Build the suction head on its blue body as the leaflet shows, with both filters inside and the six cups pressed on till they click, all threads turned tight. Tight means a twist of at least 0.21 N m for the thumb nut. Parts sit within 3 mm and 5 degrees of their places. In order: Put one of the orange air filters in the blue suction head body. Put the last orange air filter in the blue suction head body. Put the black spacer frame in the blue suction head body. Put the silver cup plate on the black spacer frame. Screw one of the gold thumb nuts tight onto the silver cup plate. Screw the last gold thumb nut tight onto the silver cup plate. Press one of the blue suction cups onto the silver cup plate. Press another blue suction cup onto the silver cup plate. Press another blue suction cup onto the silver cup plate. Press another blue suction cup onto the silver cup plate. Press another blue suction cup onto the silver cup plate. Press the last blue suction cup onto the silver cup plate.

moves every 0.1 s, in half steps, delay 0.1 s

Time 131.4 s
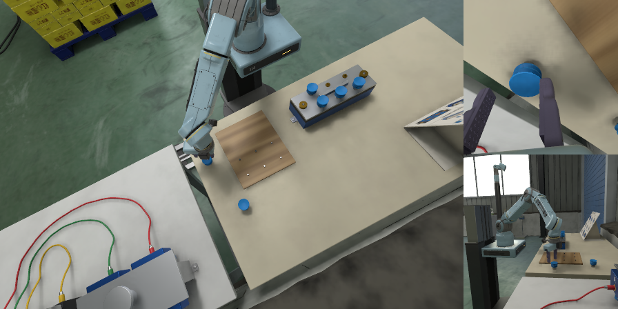C566 R454696329500600500600500493052e486601390

R503532489
R502530493
R499522498500502500489
R492514500
R484508503
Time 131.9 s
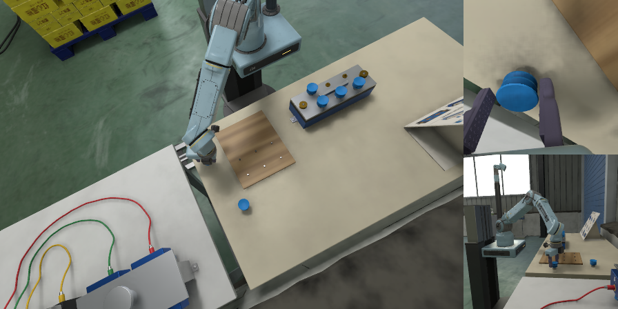C566 R454703327500600500600500492047e485606387

R488502501
hold
hold
R500500500500498500484
hold
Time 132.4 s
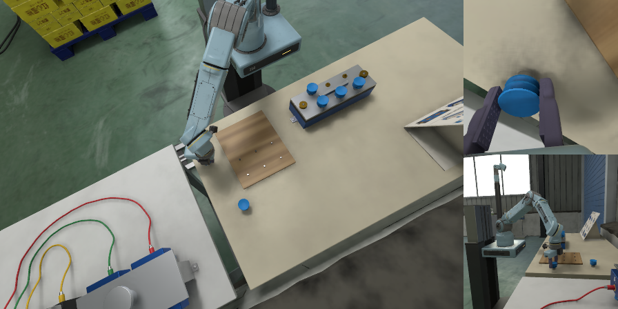C566 R452703327500600500600500492041e484606387

hold
hold
hold
hold
hold
